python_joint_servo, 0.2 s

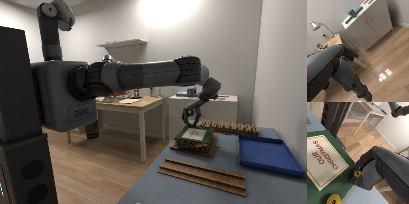R joints 60 84 -65 81 132 -92 -104, 498 -412 71, -1 -1 -100, -38 92 0, 17, tips 17 29 123, 25 62 124, 6 64 125, -13 41 60. L joints 52 50 -30 116 47 -99 54, 598 154 233, 0 0 -100, -100 0 0, 96, tips 17 13 122, 29 -106 123, 6 -107 125, -18 -107 121. Torso joints 573. Base. Camera -297 -659 348, 84 51 -19, 51 -86 -3
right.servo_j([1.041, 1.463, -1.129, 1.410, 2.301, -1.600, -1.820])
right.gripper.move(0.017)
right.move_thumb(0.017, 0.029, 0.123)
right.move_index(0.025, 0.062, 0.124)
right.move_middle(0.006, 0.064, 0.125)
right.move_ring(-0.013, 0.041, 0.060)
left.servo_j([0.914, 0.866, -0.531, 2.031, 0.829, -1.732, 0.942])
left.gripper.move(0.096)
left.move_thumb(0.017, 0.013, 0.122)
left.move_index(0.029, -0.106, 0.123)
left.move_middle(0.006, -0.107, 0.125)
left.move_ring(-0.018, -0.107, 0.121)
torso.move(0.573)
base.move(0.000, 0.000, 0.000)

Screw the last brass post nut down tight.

right.servo_j([0.981, 1.642, -1.146, 1.584, 2.400, -1.246, -1.479])
right.gripper.move(0.002)
right.move_thumb(0.018, 0.040, 0.120)
right.move_index(0.025, 0.056, 0.123)
right.move_middle(0.006, 0.058, 0.122)
right.move_ring(-0.013, 0.042, 0.058)
left.servo_j([0.914, 0.865, -0.532, 2.031, 0.828, -1.732, 0.942])
